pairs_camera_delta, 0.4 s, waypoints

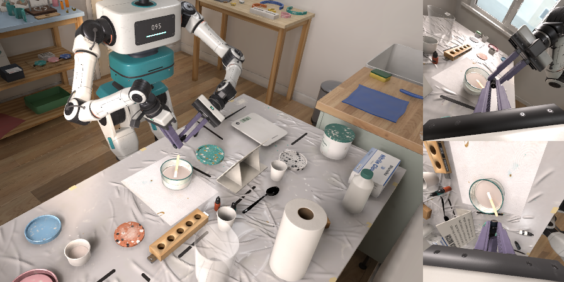R -127 9 1270, 39 65 65, -67 -29 69, 19. L -102 -15 1285, -63 70 -32, -70 -70 -15, 14. Base. Camera 903, 8 -80 -60

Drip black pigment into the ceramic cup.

R: position x=+0 y=+0 z=+0 grip=-10 | L: position x=+6 y=-8 z=+3 rotation rx=-0.1 ry=+0.1 rz=+0.0 grip=-5 | base forward=+0 left=+0 turn_left=+0.0
